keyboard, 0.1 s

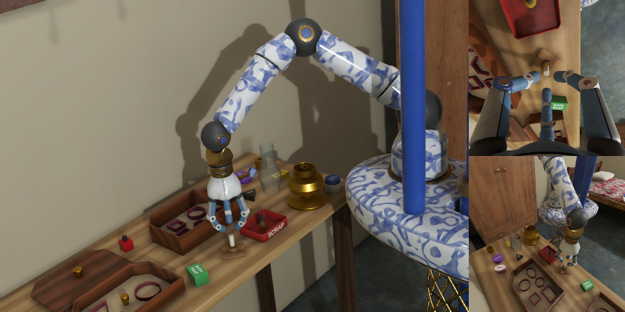R -129 888 1444, 0 100 0, 8 0 -100, 27, tips 0 -22 146, 19 11 146, -19 11 147. Base. Camera 978, -6 43 90, 99 13 0

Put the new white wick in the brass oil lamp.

> a1 s1 x1
